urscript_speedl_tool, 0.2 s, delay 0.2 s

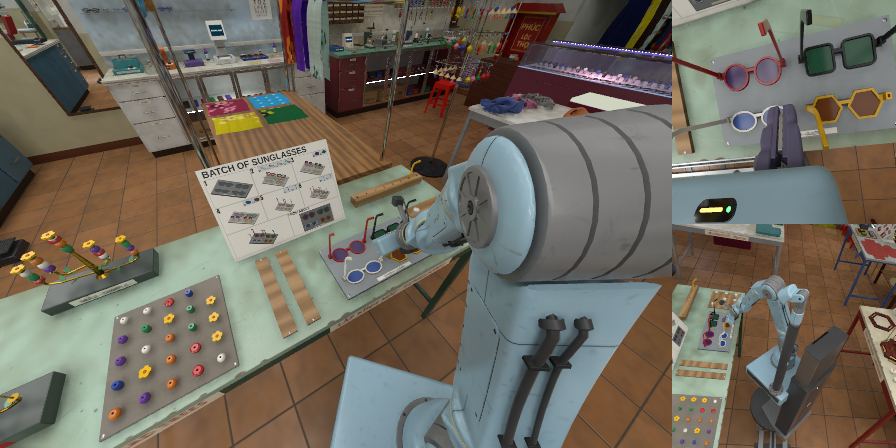R 148 493 418, -32 77 55, 87 0 50, 3. Base. Head 15 46. Camera 614, 0 72 70, 100 0 0

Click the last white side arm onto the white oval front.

speedl(in_tool([-0.018, 0.003, 0.031, 0.00, 0.00, 0.00]), a=5)
rq_move(255)
set_base([0.000, 0.000, 0.00])
set_head([0.00, 0.00])
